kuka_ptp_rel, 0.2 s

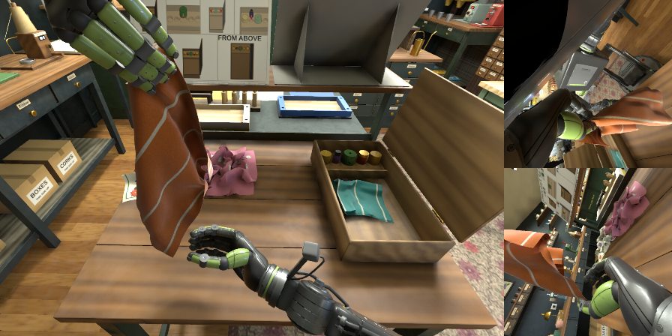R joints 18 29 -59 124 -4 -14 145, 343 113 149, -9 96 26, 96 16 -25, 34, tips 15 22 124, 21 71 126, 4 72 125, -13 72 122, -28 74 109. L joints 118 33 -73 74 149 -114 -113, 385 133 442, 22 -48 -85, 98 13 18, 0, tips 16 -39 125, 21 -52 126, 2 -47 125, -13 -47 121, -28 -49 109. Torso joints 356. Base. Head 0 40. Camera 108 14 538, 76 -1 -65, 0 -100 1

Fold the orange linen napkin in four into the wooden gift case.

R: PTP_REL {A1 0.81, A2 -4.69, A3 -1.26, A4 -1.11, A5 -0.45, A6 -3.27, A7 -1.55}
L: PTP_REL {A1 0.01, A2 -0.05, A3 -0.01, A4 -0.02, A5 -0.01, A6 0.02, A7 0.02}
